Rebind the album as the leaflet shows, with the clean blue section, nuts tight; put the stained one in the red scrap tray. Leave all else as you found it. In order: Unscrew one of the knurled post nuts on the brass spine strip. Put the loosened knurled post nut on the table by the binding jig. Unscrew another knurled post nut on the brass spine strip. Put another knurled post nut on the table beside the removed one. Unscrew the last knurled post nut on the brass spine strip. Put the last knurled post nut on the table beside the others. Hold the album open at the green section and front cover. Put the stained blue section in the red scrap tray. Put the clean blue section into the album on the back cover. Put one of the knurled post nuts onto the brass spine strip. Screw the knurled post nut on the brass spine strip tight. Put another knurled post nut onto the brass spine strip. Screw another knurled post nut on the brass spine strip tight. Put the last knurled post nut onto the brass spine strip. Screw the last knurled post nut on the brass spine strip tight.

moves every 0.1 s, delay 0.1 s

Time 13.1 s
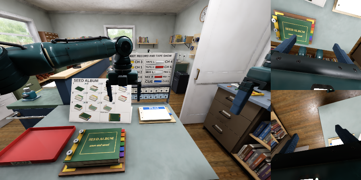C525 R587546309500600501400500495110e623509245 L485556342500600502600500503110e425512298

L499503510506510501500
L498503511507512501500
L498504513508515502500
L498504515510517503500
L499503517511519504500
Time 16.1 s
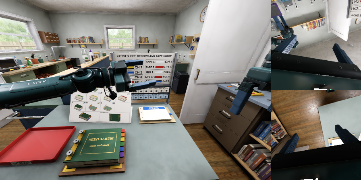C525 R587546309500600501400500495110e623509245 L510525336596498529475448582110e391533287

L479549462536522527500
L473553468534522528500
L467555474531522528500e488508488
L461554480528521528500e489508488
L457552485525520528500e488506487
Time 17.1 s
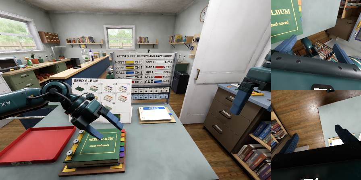C525 R587546309500600501400500495110e623509245 L470578311557582495579444475110e376540272

L452522499509513522500
L454518499507511521500
L459514499505510519500
L463510500504508517500e496504494
L468507500503507515500
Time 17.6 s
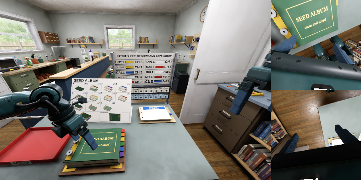C525 R587546309500600501400500495110e623509245 L445587310521598498585480450110e373542267

L472505499502505513500
L477504499501504511500
L482502499501503508500
L487501500500502505500
L493500500500501503500
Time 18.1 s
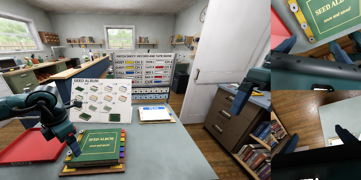C525 R587546309500600501400500495110e623509245 L433590309502600500582498443110e372542265

L497500500
hold
hold
hold
L501500500500500500460
L501500500500500500460
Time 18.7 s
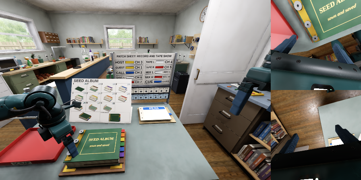C525 R587546309500600501400500495110e623509245 L431590309500600500582500442108e372542265

L500500500500500500460
L500500500500500500460
L500500500500500500460
L500500500500500500460
L500500500500500500463
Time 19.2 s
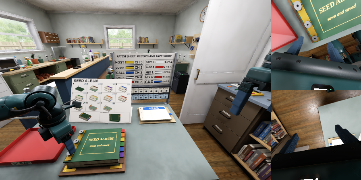C525 R587546309500600501400500495110e623509245 L431590309500600500582500442063e372542265

hold
hold
hold
hold
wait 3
L499508500500503500500
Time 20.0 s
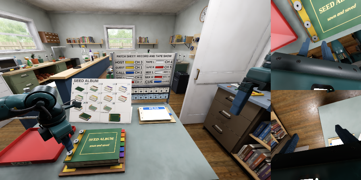C525 R587546309500600501400500495110e623509245 L431590309500600500582500442035e372542265

L497517499500506500500
L497522499500506500500
L498522499500506500500
L499519499500507501500
L499515500501507501500
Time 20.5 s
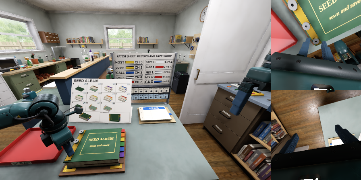C525 R587546309500600501400500495110e623509245 L430599309500600500576500435035e371546264

L500509500
hold
hold
hold
L500500500500500500476
L500500500500495499500
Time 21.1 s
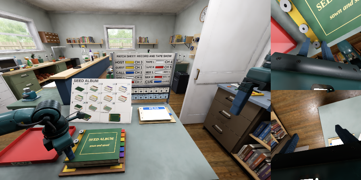C525 R587546309500600501400500495110e623509245 L430602309499600500572501431034e371547264

L500500500500474499500
L499499500499452499500
L499499501499441499500
L499500501499439499500
L500500501500439499500e500498501
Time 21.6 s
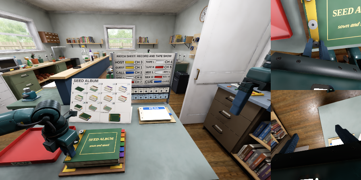C525 R587546309500600501400500495110e623509245 L430602309500600500600500493020e371547263

L500499501499439499500
L500500501499439499500
L500500501500439499500
L500500501500439499500e499499500
L500500501500439499500
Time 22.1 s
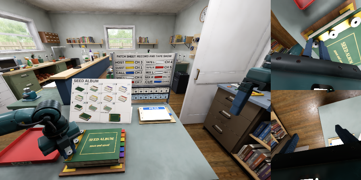C525 R587547309500600501400500495110e623509245 L430602309499600500559501581020e371547264

L500500501500440499500
L500500501500439499500
L500500501500439499500e499498500
L500500501500438499500
L500499501500439499500
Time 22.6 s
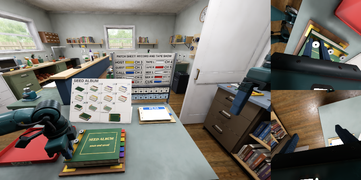C525 R587546309500600501400500495110e623509245 L430602309500600500453500588020e371547264

L500499502500439499500
L500499502500439499500e500499501
L500500502500438499500
L500500502500439499500
L500500502500439499500e499499500
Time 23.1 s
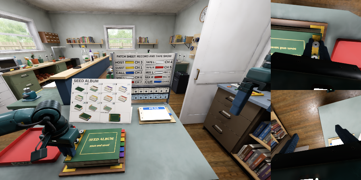C525 R587547309500600501400500495110e623509245 L430602309499600500400499497020e371547264

L500500502500439499500
L500500502500439499500
L499500501500438498500
Re499500500 L499500501500439499500e499498498
L499500501500438499500
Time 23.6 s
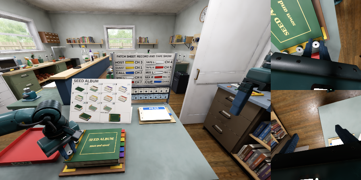C525 R587547309500600501400500495110e623509245 L430602309500600500459499409020e371548264

L499500501500443499500
L499500501500463500500
L499500501500489500510
L499500501500521500506
L499500500500548501500e500498501
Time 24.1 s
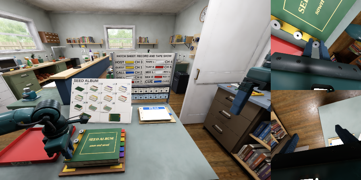C525 R587546309500600501400500495110e623509245 L430602309500600500533500406021e371547264

L500500500501559501500
L501499500501561501500
L500500500501562501500
L500500500501562501500
Re499500500 L500500500500561501500e500497500
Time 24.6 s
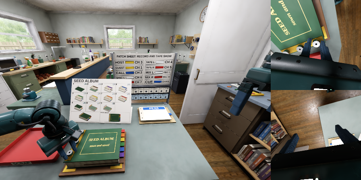C525 R587547309500600501400500495110e623509245 L430602309500600500430500429026e371548263

L500500499500561501500
L500500500501562501500
L500500500501561500500
L500500500500561501500
Re500500499 L500500500500561501500e500498500
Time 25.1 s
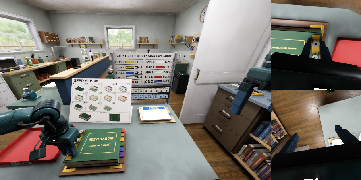C525 R587546309500600501400500495110e623508245 L430602309500600500402500521026e371547263

L500500500501561501500
L500500500501561500500
L500500500500561501500
L500500500500560501500
L500500500501561501500e500498501
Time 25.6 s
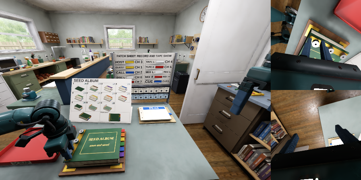C525 R587546309500600501400500495110e623508245 L430602309500600500477500597026e371547264

L500500500501561501500
L500500500501561501500
L500500500500561501500
L500500500500561501500
L500500500500562501500e500498501
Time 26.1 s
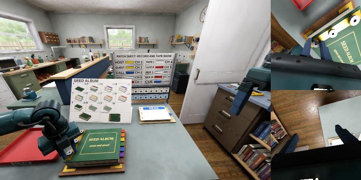C525 R587546309500600501400500495110e623508245 L430602309500600500577500563026e371547263

L500500500500561501500
L500500500500561501500
L500500500501562500500
L500500500501557500500
Re499500500 L500500500500536501500e500497500
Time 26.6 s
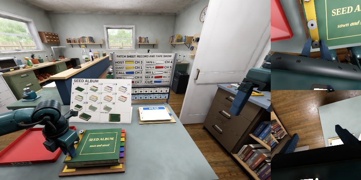C525 R587547309500600501400500495110e623509245 L430602309500600500591500458026e371548263

L500500500500514501500
hold
hold
hold
hold
L500500500500499500489
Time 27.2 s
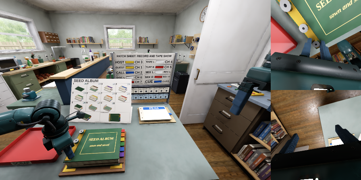C525 R587546309500600501400500495110e623508245 L430602309500600500572500431026e371546264

L500500500500495500500
L500500500500474499500
L500500501500452499500
L500500500499442499500
L500500500499440499495e500499501
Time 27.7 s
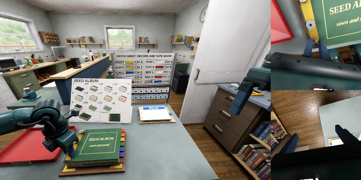C525 R587546309500600501400500495110e623508245 L430602309500600500598500482019e371547264

L500500500499439499500
L500500500499438499500
L500500500499439499500
L500500500500439499500e499498500
L500500501500439499500
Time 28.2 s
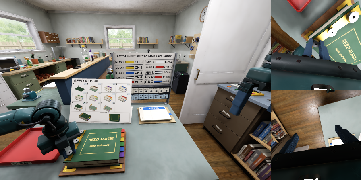C525 R587546309500600501400500495110e623508245 L430602309499600500568501574019e371547264

L500500501500439499500
L500500501500438499500
Re499500500 L500500501500440499500e499498499
L500500501500440499500
L500500501500438499500
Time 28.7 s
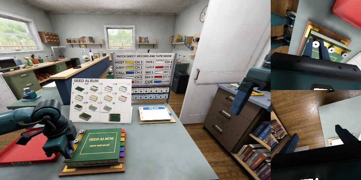C525 R587546309500600501400500495110e623508245 L430601309499600500454500589019e371546264

L500500501500438499500
L500500501500439499500
L500500501500439499500e499498500
Re501503502 L500500501500438499500
L500500501500439499500
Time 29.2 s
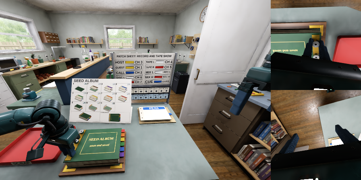C525 R587546309500600501400500495110e623508245 L430602309499600500400499508019e371547264

L500500501500439499500e500500500
L500500501500439499500
L500500501500439499500
Re499500500 L500500501500439499500e499498499
L500500501500439498500
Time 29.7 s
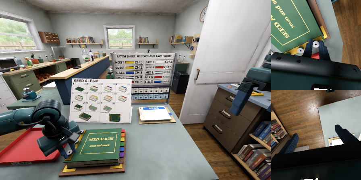C525 R587546309500600501400500495110e623509245 L430602309499600500459500409019e371547264

L500500501500439498500
L499500501500443499500
L499500501500463500500
L500500501500490500510
L500500500500522500507
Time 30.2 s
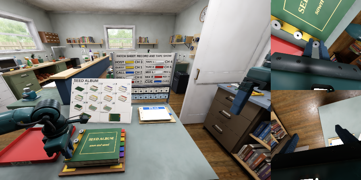C525 R587546309500600501400500495110e623509245 L430601309500600500534500406019e371547264

L500500500500547500500e500498501
L500500500500559501500
L500500500501562501500
L500501499501561501500
L499500500501561501500e499499500
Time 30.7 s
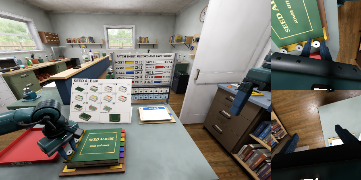C525 R587547309500600501400500495110e623509245 L430602309500600500439500421026e371547263

L500500500500561501500
L500500500500560501500
L500500500501561501500
L500500500501561500500e499498499
L500500500500561501500
